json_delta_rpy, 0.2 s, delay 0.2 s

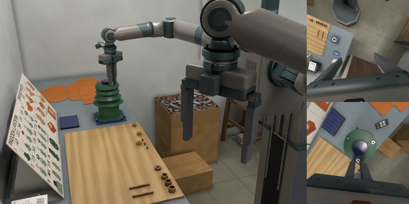R 538 -640 221, 0 1 -100, -85 -53 0, 17. L 478 477 438, 0 0 -100, -54 84 0, 128. Base. Camera 748 1001 770, -24 -90 -38, -96 27 -2

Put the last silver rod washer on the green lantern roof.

{"right": {"position": {"x": -2.8, "y": 11.2, "z": 21.3}, "rotation": {"roll": -0.1, "pitch": -0.1, "yaw": 1.0}}}
